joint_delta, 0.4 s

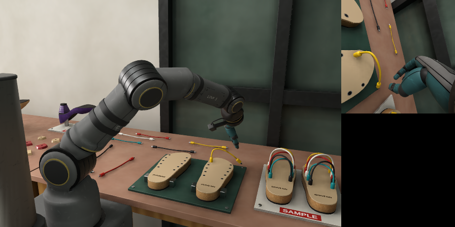R joints 79 39 50 85 -3 35 -73, 510 -317 104, 15 -31 -94, 91 41 1, 5, tips 13 27 104, 13 52 105, 5 36 63. Torso joints 430. Base. Camera -409 -466 454, 89 38 -26, 39 -92 -1

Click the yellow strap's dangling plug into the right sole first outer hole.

R473547475460490516505503t500498500i500502500m500500500 B500500500
